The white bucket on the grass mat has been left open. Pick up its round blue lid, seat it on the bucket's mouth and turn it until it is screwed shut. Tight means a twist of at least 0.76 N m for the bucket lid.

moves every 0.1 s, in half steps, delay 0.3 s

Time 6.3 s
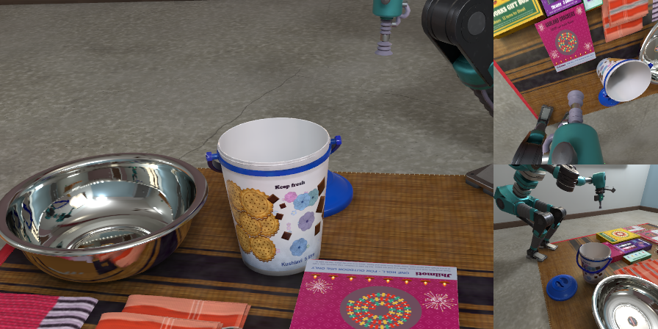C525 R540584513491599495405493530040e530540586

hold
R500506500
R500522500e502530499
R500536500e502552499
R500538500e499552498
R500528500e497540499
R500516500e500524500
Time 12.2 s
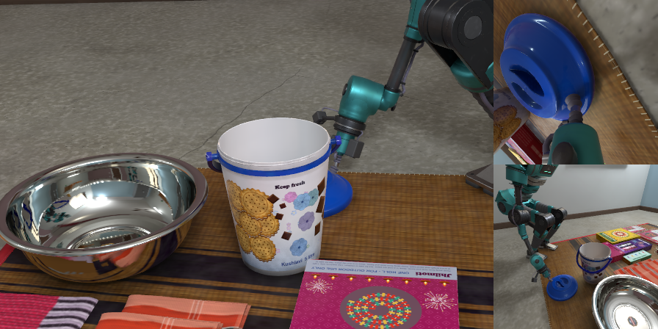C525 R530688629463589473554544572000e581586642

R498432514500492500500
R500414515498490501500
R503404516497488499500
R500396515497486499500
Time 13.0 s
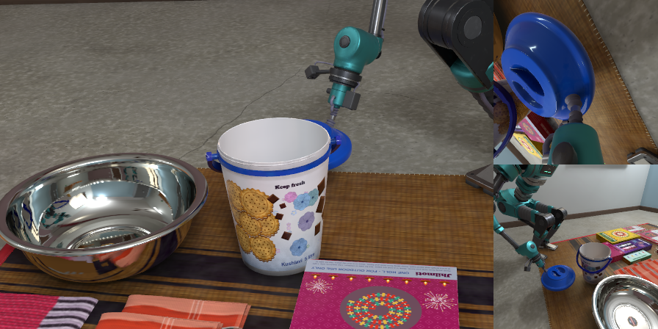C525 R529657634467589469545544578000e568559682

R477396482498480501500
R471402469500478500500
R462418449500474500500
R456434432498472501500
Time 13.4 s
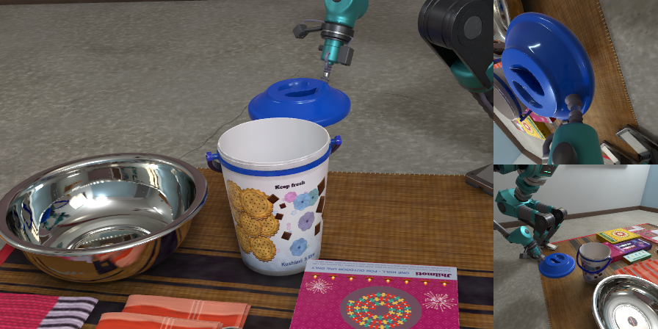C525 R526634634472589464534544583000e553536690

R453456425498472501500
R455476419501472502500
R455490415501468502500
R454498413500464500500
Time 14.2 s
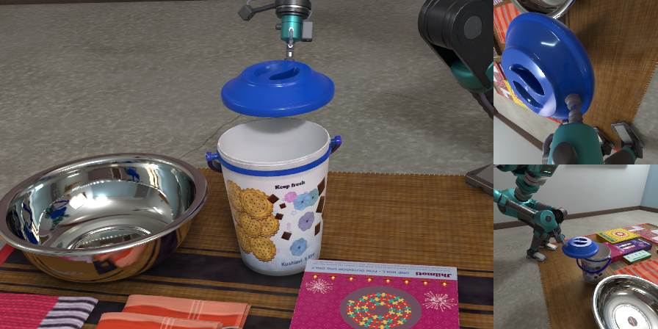C525 R507619602491589455493545589000e535538678

R468504442500466500500
R471504450500468500500
R477502458500472500500
R483502468500478500500
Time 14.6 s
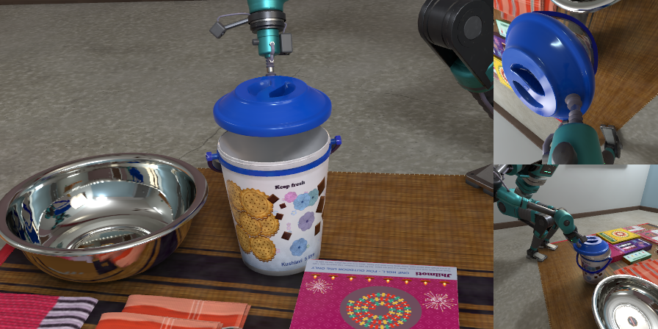C525 R499620587504589454468544584000e527545665

R490502483500488500500
R495500494
hold
hold
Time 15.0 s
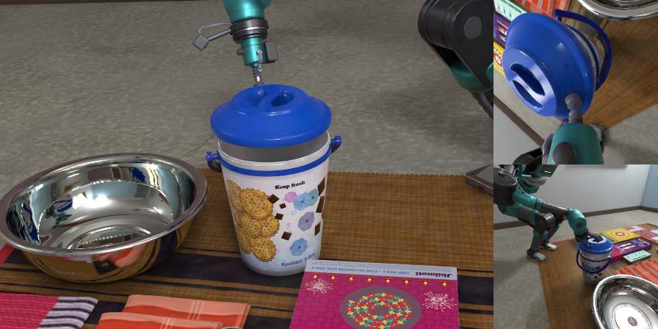C525 R495621580512589456455545577000e523548656

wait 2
R505524502
R507546501
R504540500498500501500
R501522502
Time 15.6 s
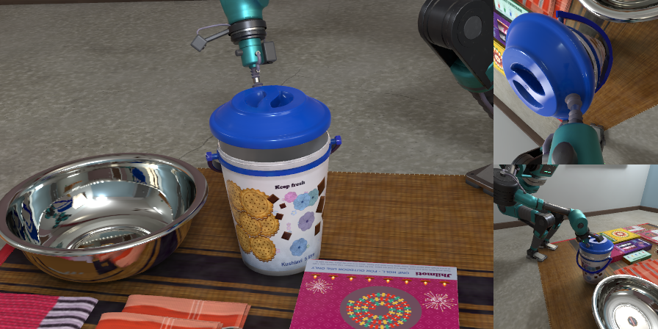C525 R495623580512589456455544578000e523548656

R500512500498500501500
R500510500
R500510500
R500508500
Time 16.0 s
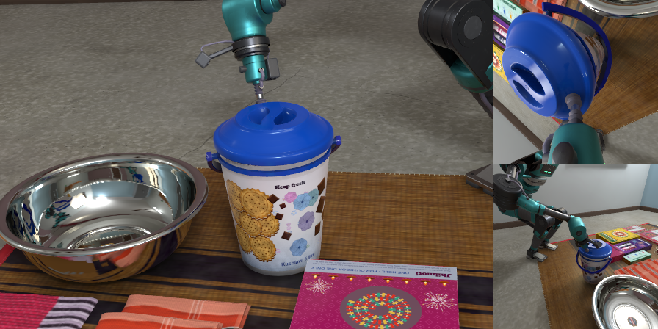C525 R496629580512589455455545577000e525552654

R500506500
R500504500
hold
R502504499
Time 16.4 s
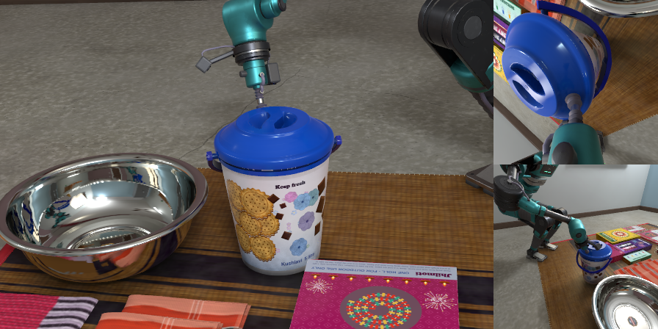C525 R496631580512588455455545577000e525552653

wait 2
R509514496500504500500
R515524493500510500500
R524530494502518499500
R529528496504526498500
R530524498504528498500
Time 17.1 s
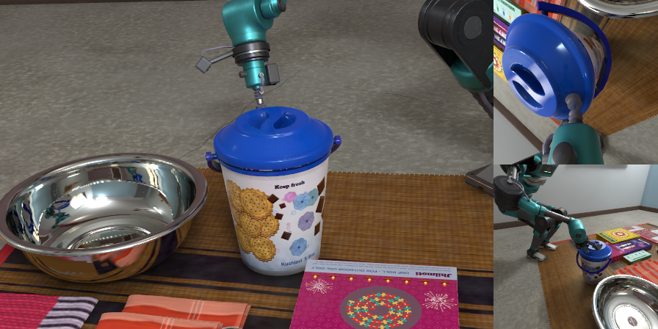C525 R496631580510588454457546578000e526553653

R527524497502524499500
R520524495502514499500
hold
hold
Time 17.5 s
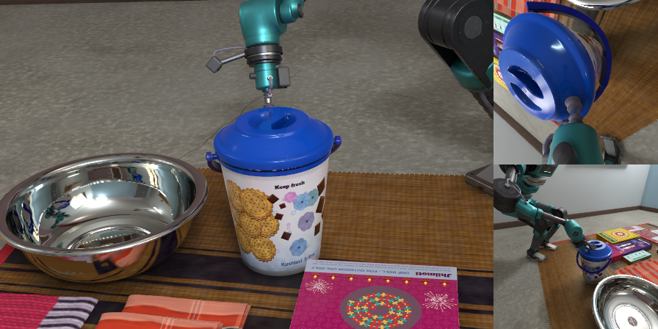C525 R500632580501588453473545585000e529556657

R511524495502500499500
R517528494502508499500
R523530492502518499500
R529530491504526498500
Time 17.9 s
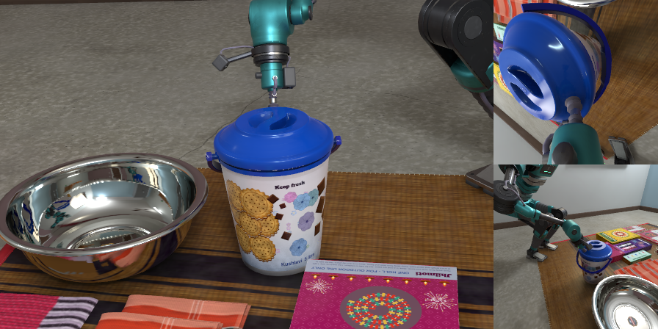C525 R501632580499588453477545586000e530556658

R533530490504532498500
R532530488502534499500
R531530486502536499500
R529530487504536498500
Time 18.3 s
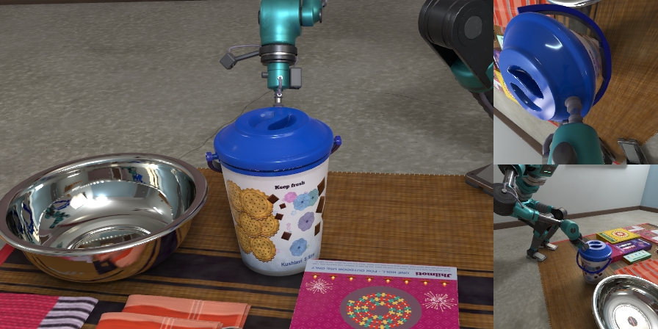C525 R504633579492588454491545589000e535560660

R527530486504534498500
R526530484502536499500
R523530483502536499500
R521530484504536498500
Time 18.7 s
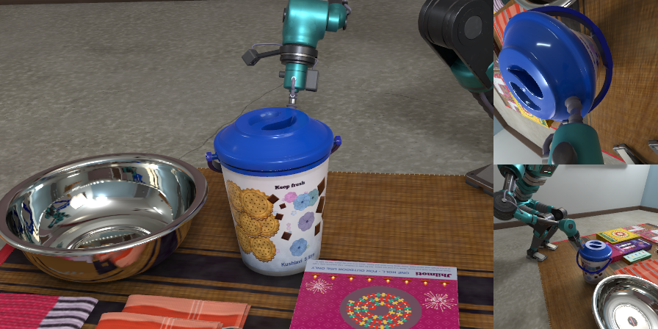C525 R510633578479588458516545588000e544568659

R520530482504536498500
R518532481504536498500
R516532482501536497500
R513532481501536497500
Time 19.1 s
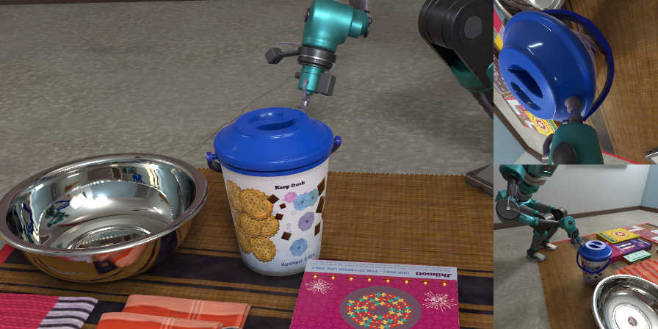C525 R514633574468588465539546580000e553575654

R512532482504536498500
R509532481504538498500
R507532482503538497500
R504532480503536497500
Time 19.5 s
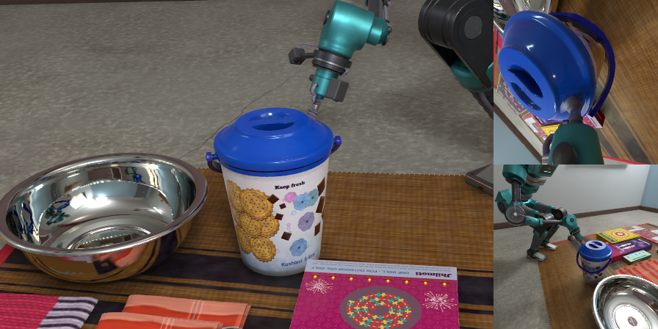C525 R517633570460588474560546566000e561582646

R503532481503536497500
R501532482503538497500
R498532481504538498500
R496532482502538499500
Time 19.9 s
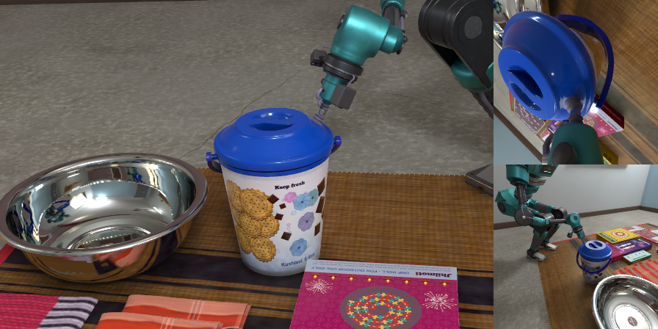C525 R519633565455588486576546547000e567586635

R494532483501536497500
R493532484503536497500
R491532484503538497500
R489532485503538497500
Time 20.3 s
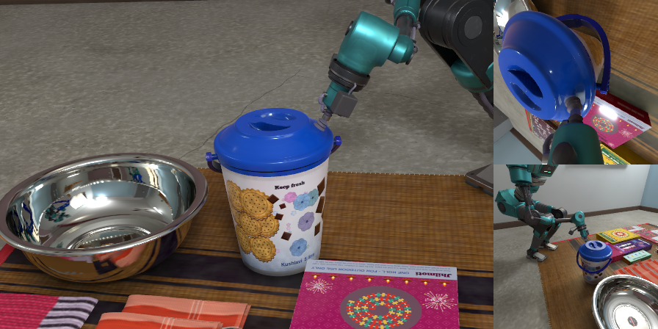C525 R520633559453588499586546523000e571587623

R500502500500500500500
R502502510
hold
hold
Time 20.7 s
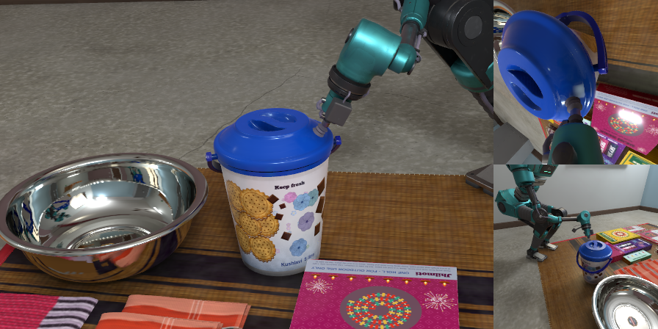C525 R519633555455589510589545502000e572587615

hold
hold
Re479498507
R497504499e454494519
Re438488523
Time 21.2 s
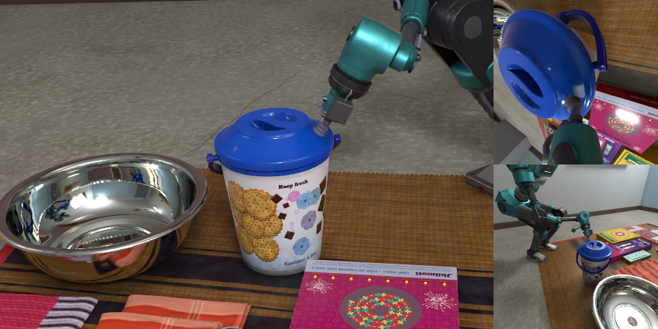C525 R519633556454588507589546508000e572587616

Re435484520
Re436480518
Re434478514
Re434474510
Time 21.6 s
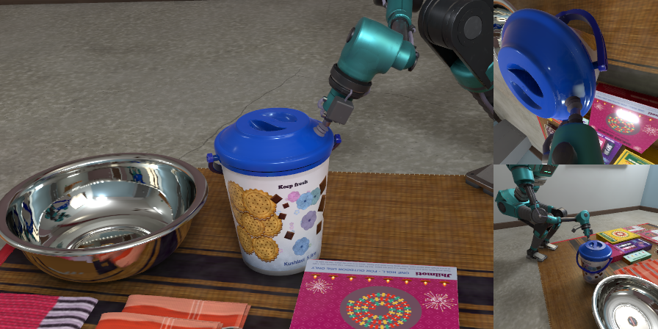C525 R519633556454588507588546508000e560585620

Re447474504
hold
hold
hold
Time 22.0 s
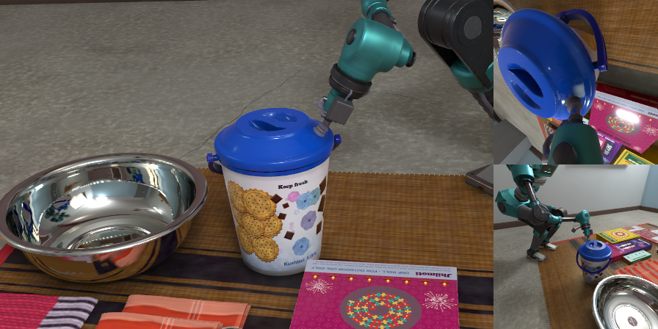C525 R519633556454588507589546508000e548579622

R496512502500502500500
R495518502500504500500
R494524501502508499500
R493528499502512499500
R491528500502516499500
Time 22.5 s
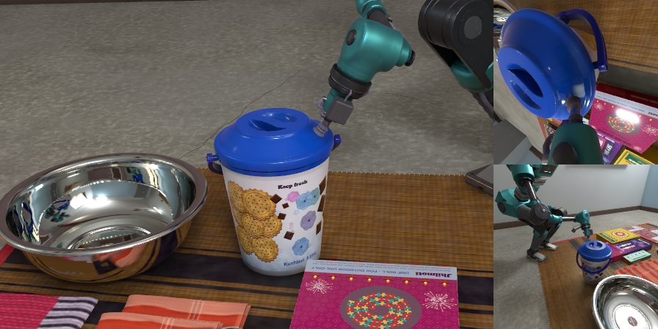C525 R519633555454588507589546507000e547579622

R491528500502518499500
R492528501
hold
hold
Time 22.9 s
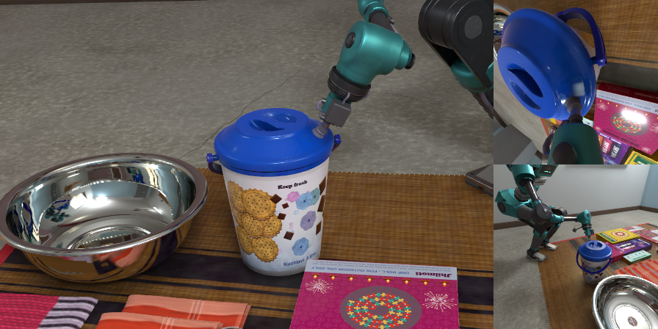C525 R519633554454588511589546499000e549580618

R494530505502508499500
R491530500501514497500
R488530497501522497500
R486532493502528499500
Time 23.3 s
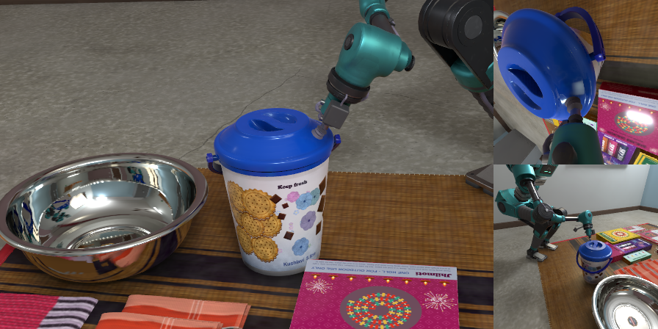C525 R518633553455588513589546496000e549580616

R483532492502532499500
R482530493502534499500
R482530493502534499500
R480530496502532499500
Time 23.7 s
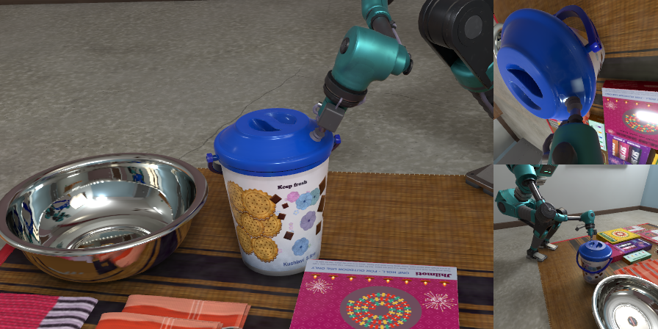C525 R517633550458588520587546481000e551579609

R480530500502528499500
R479530503502526499500
R482530504502524499500
R486528504501520497500
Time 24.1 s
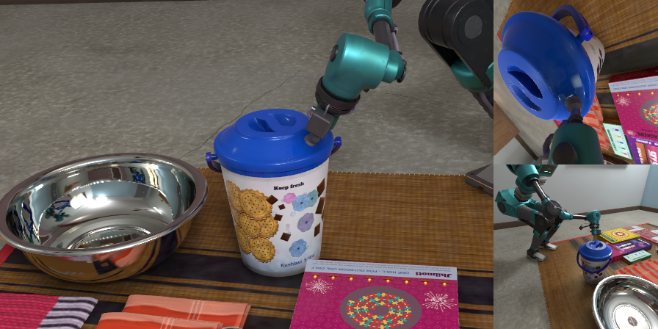C525 R515633547463588529580546462000e552577599

R489530509501514497500
hold
R495528513504504498500
hold
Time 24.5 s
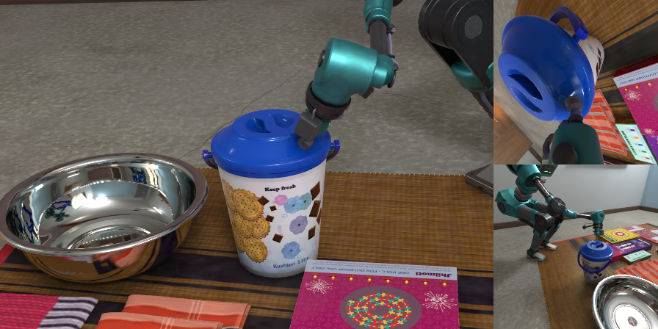C525 R512633545467589533574546450000e552574594

hold
R498520510503504497530
R501512508
R502506505502502499500
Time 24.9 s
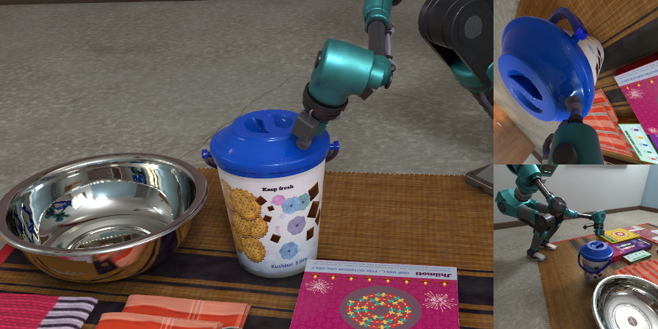C525 R512633545468589534573546449000e552574593

R503502503
R503498501
R504494498
R507486497495498498500
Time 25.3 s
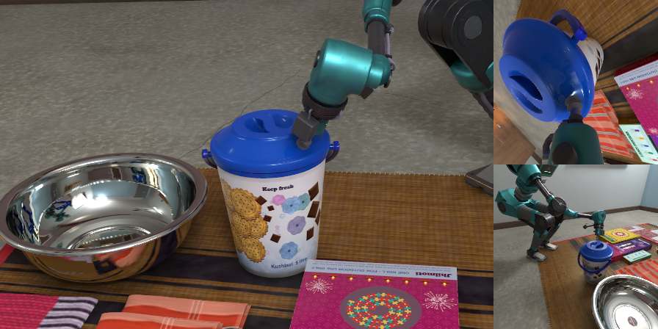C525 R512633545469589534573545449040e552574593

R511476495488496497500
R515460500479494498500
R519446509474492496500
R519442518472492495500
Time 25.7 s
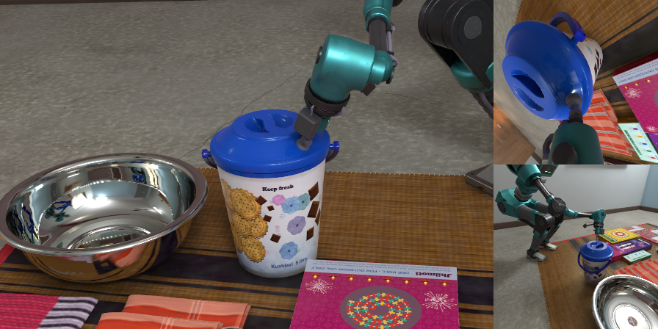C525 R514630544470590531574543448040e552576596

R520446526472492495500
R519448533472492495500e503516575
R518448536472492495500
R518450536472492495500
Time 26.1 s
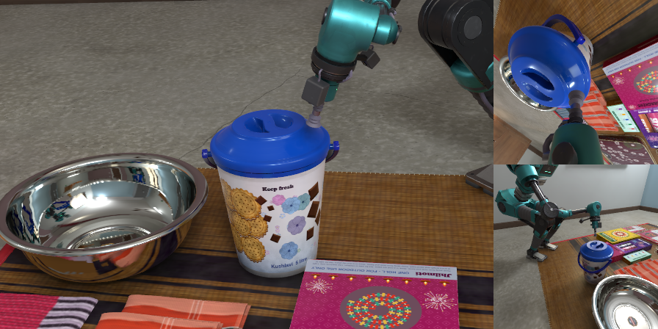C525 R518619547471595511578530445040e553581612

R520452535472492497500
R517462528479494496500
R512474517483496497500
R506486508
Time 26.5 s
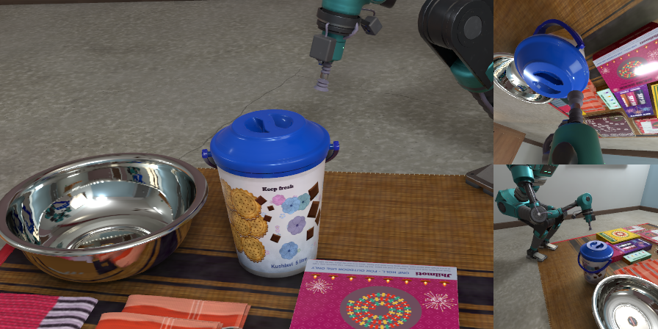C525 R522607554474596488582515445040e555583628

hold
hold
hold
hold
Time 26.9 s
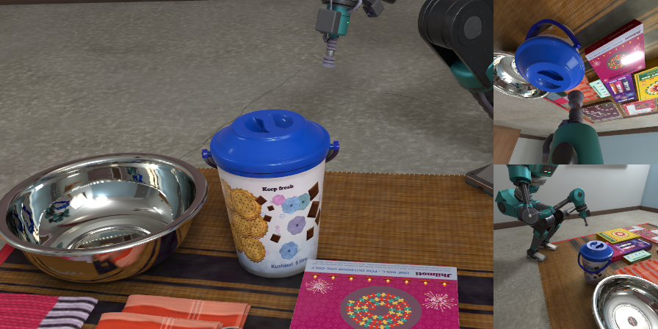C525 R524602558476594477584508446040e557583632

hold
hold
hold
hold
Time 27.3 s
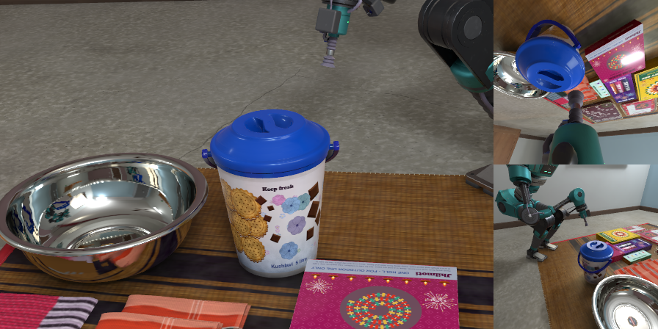C525 R524602558476594478584509446040e557583632

hold
hold
hold
hold
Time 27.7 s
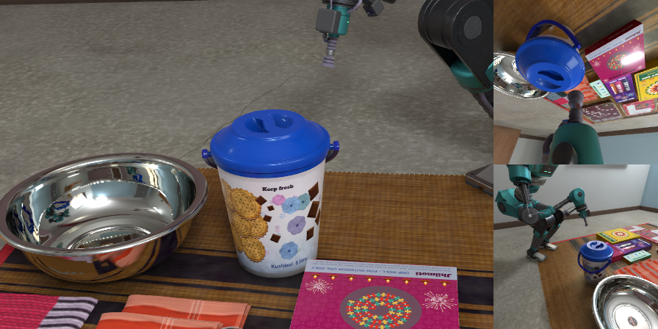C525 R524602558476595478584509446040e557583632

done
